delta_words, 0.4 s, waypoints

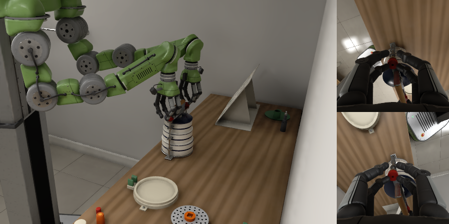R 11 507 1162, 2 100 0, -74 1 67, 15, tips 18 -16 147, 18 15 146, -18 16 146, -18 -15 146. L 110 508 1345, 0 100 -1, 74 0 -67, 15, tips 19 15 147, 18 -15 147, -18 -16 146, -18 17 147. Base. Camera 724, 1 39 92, 100 -3 0

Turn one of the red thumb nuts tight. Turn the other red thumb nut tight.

R left 7 down 1 away 11 cw 42 tipleft 1 open 1t500500500i500500500m500500500r500500501 L right 6 down 2 near 10 cw 41 tipright 1 close 1t500501500i500500500m500501501r500499500 B500500500
